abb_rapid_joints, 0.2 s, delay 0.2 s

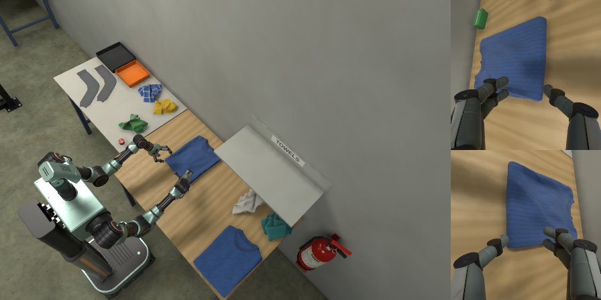R joints 22 -5 87 21 -80 -4, 632 -104 115, 45 43 -78, 87 -1 50, 56, tips 0 -37 145, 12 36 147, -12 36 147. L joints 22 -8 86 19 -79 -5, 633 87 116, 45 -43 -78, -86 1 -50, 56, tips 0 37 145, 12 -36 147, -12 -36 147. Torso joints 761. Base. Camera 86 -769 1944, 41 30 -86, 71 -70 10
T_ROB_R: MoveAbsJ [21.7,-5.1,87.2,21.0,-79.8,-4.3], vmax, fine, tool0;
T_ROB_R: g_MoveTo 55.8;
T_ROB_R: Set_thumb [0.0,-36.8,145.4];
T_ROB_R: Set_index [11.5,36.2,146.8];
T_ROB_R: Set_middle [-11.5,36.0,146.8];
T_ROB_L: MoveAbsJ [22.1,-7.6,86.5,18.6,-79.5,-5.1], vmax, fine, tool0;
T_ROB_L: g_MoveTo 56.0;
T_ROB_L: Set_thumb [0.0,37.1,145.4];
T_ROB_L: Set_index [11.5,-36.0,146.5];
T_ROB_L: Set_middle [-11.5,-36.0,146.7];
Set_torso [760.7];
Set_base [0.0,0.0,0.0];

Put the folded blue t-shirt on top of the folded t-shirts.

T_ROB_R: MoveAbsJ [28.8,-6.2,73.5,17.2,-82.8,-0.8], vmax, fine, tool0;
T_ROB_R: g_MoveTo 37.5;
T_ROB_R: Set_thumb [0.0,-28.1,144.9];
T_ROB_R: Set_index [11.5,28.5,146.3];
T_ROB_R: Set_middle [-11.5,28.3,146.2];
T_ROB_L: MoveAbsJ [29.6,-7.5,72.3,15.6,-82.8,-1.3], vmax, fine, tool0;
T_ROB_L: g_MoveTo 37.9;
T_ROB_L: Set_thumb [0.0,28.3,144.9];
T_ROB_L: Set_index [11.5,-28.8,146.0];
T_ROB_L: Set_middle [-11.5,-28.3,146.2];
